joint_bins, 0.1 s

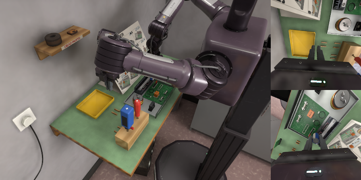R joints 113 21 -118 116 -64 11 -125, 390 -59 105, 0 -1 -100, 79 61 0, 23. L joints 114 32 -123 94 -68 19 -121, 521 178 132, 0 0 -100, -100 1 0, 7. Torso joints 771. Base. Camera 33 731 804, 37 -62 -69, -86 -51 -1

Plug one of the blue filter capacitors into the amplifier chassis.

126 113 129 122 131 128 112 31 128 128 128 128 128 128 128 20 128 128 128 128
